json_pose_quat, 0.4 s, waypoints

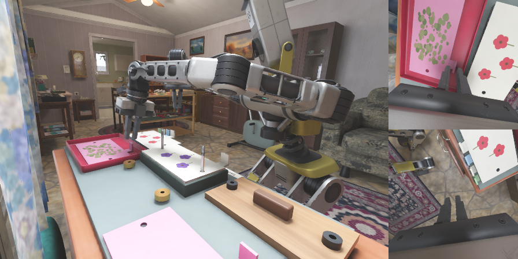R 360 -255 144, 0 0 -100, 100 1 0, 12. L 570 -57 73, 19 -7 -98, -92 -36 -16, 16. Base. Camera 582 614 255, -32 -92 -24, -94 33 2
{"right": {"position": [0.360, -0.255, 0.144], "rotation": [0.000, 0.703, 0.711, -0.001], "gripper": 0.012}, "left": {"position": [0.570, -0.057, 0.073], "rotation": [0.026, -0.820, 0.564, -0.099], "gripper": 0.016}, "base": [0.000, 0.000, 0.000]}

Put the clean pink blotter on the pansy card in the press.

{"left": {"position": [0.569, -0.057, 0.142]}}
